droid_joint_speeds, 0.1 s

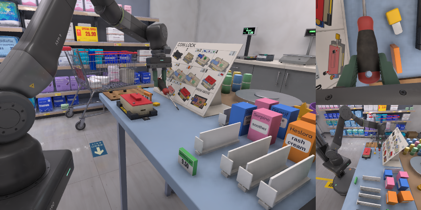R joints -50 44 63 -8 77 -59, 504 383 78, 6 -14 -99, -93 -36 0, 32. Torso joints 378. Base. Camera 370 -440 266, 14 93 -33, 99 -14 3

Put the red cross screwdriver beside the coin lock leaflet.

[0.08, 0.04, 0.17, 0.40, -0.45, -0.19, 1.00, 0.000, 0.000, 0.000, 0.00]
